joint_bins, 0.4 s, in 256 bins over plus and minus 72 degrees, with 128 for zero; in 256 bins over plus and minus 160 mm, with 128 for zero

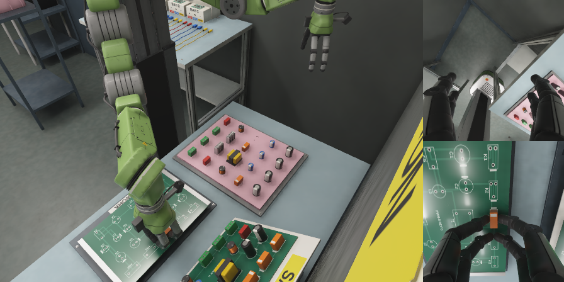R joints 30 17 18 65 136 125 103, 501 -435 22, 0 0 -100, 100 6 0, 11, tips 18 -13 146, 18 15 146, -18 7 146, -18 -7 146. L joints 14 -18 81 55 106 164 -138, 472 294 192, 0 0 -100, 64 -77 0, 126, tips 18 74 147, 18 -74 147, -18 -74 147, -18 74 147. Torso joints 815. Base. Camera 829 -576 682, -49 50 -71, 73 68 -3

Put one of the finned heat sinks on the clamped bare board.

128 128 128 128 128 128 128 48 128 123 129 128 132 129 128 136 128 128 120 129 128 128 128 128 128 128 128 255 128 128 128 128 128 128 128 128 128 128 128 128 128 128 128 128
